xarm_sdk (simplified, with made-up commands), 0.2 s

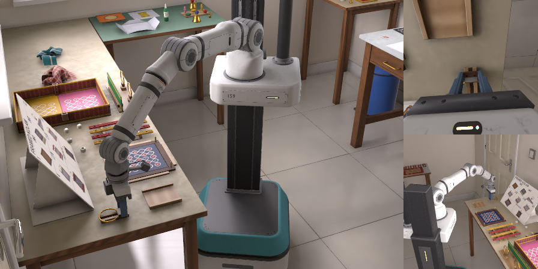R 688 -345 26, -1 0 -100, 87 49 -1, 33. Base. Camera 1871 86 1037, -85 -12 -52, -13 99 -2
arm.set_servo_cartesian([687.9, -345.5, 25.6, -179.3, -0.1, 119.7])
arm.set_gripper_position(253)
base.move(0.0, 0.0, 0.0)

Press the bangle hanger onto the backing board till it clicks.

arm.set_servo_cartesian([678.5, -349.1, 42.3, -179.4, -0.1, 119.6])
arm.set_gripper_position(0)
